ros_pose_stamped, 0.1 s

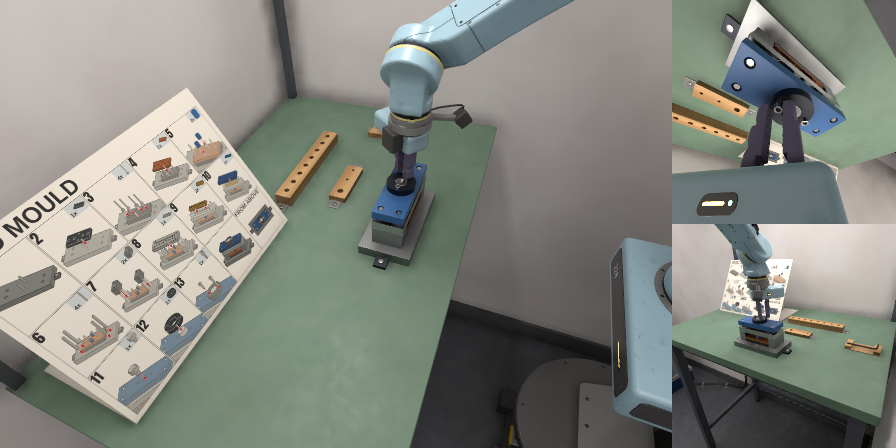R 582 24 124, 0 0 -100, -78 63 0, 14. Camera 440 576 570, 33 -62 -71, -91 -41 -6
pose: {position: {x: 0.5819, y: 0.0235, z: 0.1235}, orientation: {x: -0.433, y: 0.901, z: -0.002, w: 0.000}}
gripper: {position: 0.0139}

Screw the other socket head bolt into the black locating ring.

pose: {position: {x: 0.5811, y: 0.0209, z: 0.1236}, orientation: {x: -0.627, y: 0.779, z: -0.001, w: 0.001}}
